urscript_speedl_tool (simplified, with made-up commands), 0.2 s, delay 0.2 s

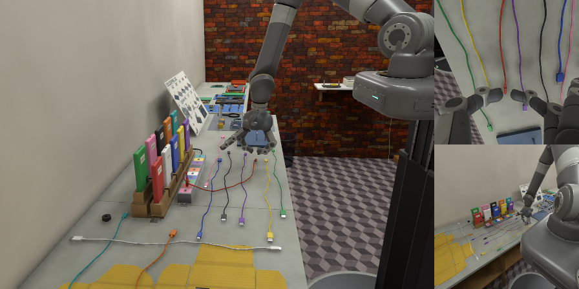R 142 489 1236, -6 100 3, -94 -6 34, 13, tips 0 -19 158, 30 124 157, 0 17 160, -30 125 157. Base. Camera 1338, 0 34 94, 100 1 0

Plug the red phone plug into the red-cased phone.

speedl(in_tool([-0.001, -0.012, 0.050, 0.02, 0.02, -0.10]), a=5)
rq_move(233)
set_thumb([0.000, 0.000, 0.000])
set_index([0.000, 0.000, 0.000])
set_middle([0.000, 0.000, 0.000])
set_ring([0.000, 0.000, 0.000])
set_base([0.000, 0.000, 0.00])
